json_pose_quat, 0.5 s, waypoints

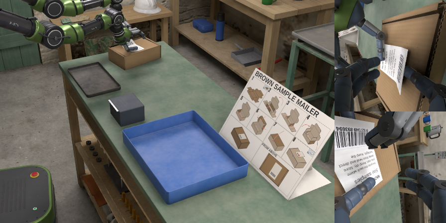R 779 188 967, 75 42 -52, 52 11 84, 50, tips 0 -34 145, 12 33 147, -12 33 147. L 734 258 958, 22 -82 -53, -25 48 -84, 36, tips 0 28 144, 12 -25 147, -12 -25 147. Base. Camera 402 -1859 1878, 21 81 -54, 97 -25 0
{"right": {"position": [0.779, 0.188, 0.967], "rotation": [0.214, 0.501, 0.712, 0.442], "gripper": 0.050, "thumb": [0.000, -0.034, 0.145], "index": [0.012, 0.033, 0.147], "middle": [-0.012, 0.033, 0.147]}, "left": {"position": [0.734, 0.258, 0.958], "rotation": [0.035, -0.164, 0.861, -0.481], "gripper": 0.036, "thumb": [0.000, 0.028, 0.144], "index": [0.012, -0.025, 0.147], "middle": [-0.012, -0.025, 0.147]}, "base": [0.000, 0.000, 0.000]}

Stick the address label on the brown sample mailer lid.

{"right": {"position": [0.778, 0.188, 0.958], "rotation": [0.212, 0.502, 0.715, 0.437], "gripper": 0.066, "thumb": [0.000, -0.050, 0.146]}, "left": {"position": [0.736, 0.255, 0.964], "rotation": [0.033, -0.164, 0.859, -0.485], "gripper": 0.051, "thumb": [0.000, 0.043, 0.146]}, "base": [0.000, 0.000, 0.001]}
